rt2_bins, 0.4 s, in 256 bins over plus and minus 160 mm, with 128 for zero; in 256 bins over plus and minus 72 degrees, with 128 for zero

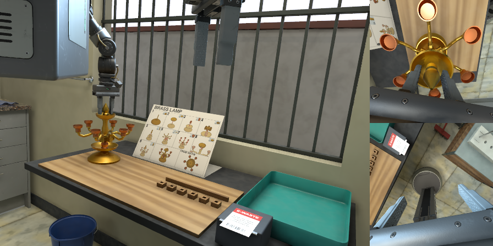R 350 -164 466, 0 0 -100, 0 -100 0, 110. L 154 681 241, 0 0 -100, -90 -44 0, 42. Camera 215 -570 437, 24 95 -18, 97 -23 8

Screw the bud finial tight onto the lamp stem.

0 128 128 128 128 128 128 0 128 128 128 128 128 192 157
